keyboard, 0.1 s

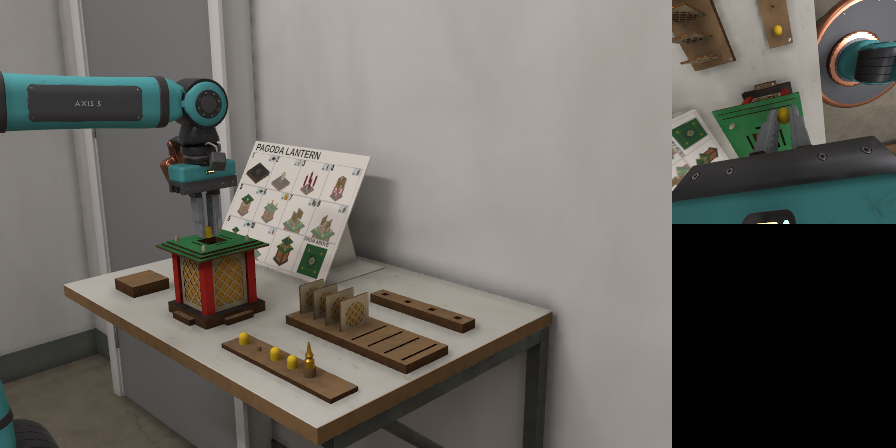R -239 314 1220, 0 100 -1, -74 0 -68, 16. Camera 502, -1 25 97, 100 2 0

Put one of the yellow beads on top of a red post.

> a1 f3 w2 x16
